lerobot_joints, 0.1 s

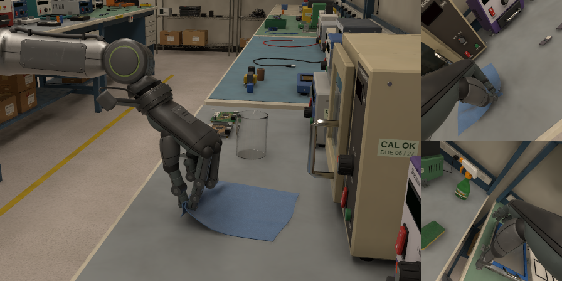R joints 25 43 94 40 -79 10, 687 -495 1093, 0 0 -100, 100 0 0, 114, tips 18 -13 147, 25 124 148, 5 125 149, -15 125 145, -33 123 122. L joints 2 46 83 58 -52 -20, 546 577 896, 0 -1 -100, -98 20 0, 0, tips 17 -46 149, 19 -63 150, 7 -52 82, -12 -48 73, -25 -48 66. Torso joints 933. Camera 704 -190 1253, -15 94 -31, 99 16 1
{"right_j1.pos": 24.6, "right_j2.pos": 43.4, "right_j3.pos": 93.5, "right_j4.pos": 39.8, "right_j5.pos": -79.4, "right_j6.pos": 9.5, "right_grip.pos": 100, "right_thumb_x.pos": 17.7, "right_thumb_y.pos": -12.6, "right_thumb_z.pos": 147.0, "right_index_x.pos": 25.1, "right_index_y.pos": 124.1, "right_index_z.pos": 148.4, "right_middle_x.pos": 4.7, "right_middle_y.pos": 124.6, "right_middle_z.pos": 149.1, "right_ring_x.pos": -14.9, "right_ring_y.pos": 125.1, "right_ring_z.pos": 144.7, "right_little_x.pos": -33.4, "right_little_y.pos": 122.9, "right_little_z.pos": 122.4, "left_j1.pos": 1.7, "left_j2.pos": 45.6, "left_j3.pos": 83.4, "left_j4.pos": 58.2, "left_j5.pos": -51.6, "left_j6.pos": -20.1, "left_grip.pos": 0, "left_thumb_x.pos": 16.7, "left_thumb_y.pos": -46.0, "left_thumb_z.pos": 149.1, "left_index_x.pos": 19.4, "left_index_y.pos": -62.8, "left_index_z.pos": 149.8, "left_middle_x.pos": 7.2, "left_middle_y.pos": -51.8, "left_middle_z.pos": 81.8, "left_ring_x.pos": -11.7, "left_ring_y.pos": -47.5, "left_ring_z.pos": 73.0, "left_little_x.pos": -24.9, "left_little_y.pos": -47.6, "left_little_z.pos": 65.9, "t1.pos": 933.4}

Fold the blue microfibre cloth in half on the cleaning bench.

{"right_j1.pos": 24.7, "right_j2.pos": 43.4, "right_j3.pos": 93.5, "right_j4.pos": 39.7, "right_j5.pos": -79.4, "right_j6.pos": 9.5, "right_grip.pos": 100, "right_thumb_x.pos": 17.7, "right_thumb_y.pos": -12.6, "right_thumb_z.pos": 147.0, "right_index_x.pos": 25.1, "right_index_y.pos": 124.1, "right_index_z.pos": 148.4, "right_middle_x.pos": 4.7, "right_middle_y.pos": 124.6, "right_middle_z.pos": 149.1, "right_ring_x.pos": -14.9, "right_ring_y.pos": 125.1, "right_ring_z.pos": 144.7, "right_little_x.pos": -33.4, "right_little_y.pos": 122.9, "right_little_z.pos": 122.4, "left_j1.pos": 0.4, "left_j2.pos": 45.1, "left_j3.pos": 86.1, "left_j4.pos": 55.6, "left_j5.pos": -51.8, "left_j6.pos": -16.7, "left_grip.pos": 0, "left_thumb_x.pos": 19.6, "left_thumb_y.pos": -67.7, "left_thumb_z.pos": 141.5, "left_index_x.pos": 22.6, "left_index_y.pos": -43.1, "left_index_z.pos": 141.7, "left_middle_x.pos": 7.2, "left_middle_y.pos": -51.8, "left_middle_z.pos": 78.0, "left_ring_x.pos": -11.7, "left_ring_y.pos": -48.5, "left_ring_z.pos": 70.0, "left_little_x.pos": -24.9, "left_little_y.pos": -47.6, "left_little_z.pos": 62.9, "t1.pos": 933.5}
